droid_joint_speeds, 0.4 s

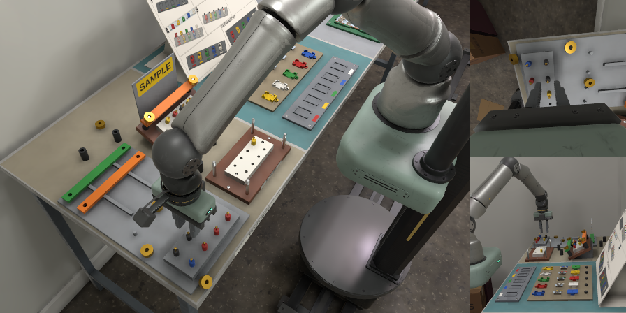R joints -56 48 16 79 -15 55 -15, 299 562 76, 1 0 -100, 100 -1 1, 26. Torso joints 499. Base. Camera 18 841 755, 34 -54 -77, -84 -55 2

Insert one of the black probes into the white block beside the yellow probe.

[0.00, 0.09, -0.01, 0.00, -0.01, -0.07, 0.00, 0.76, 0.000, 0.000, 0.000, 0.000]
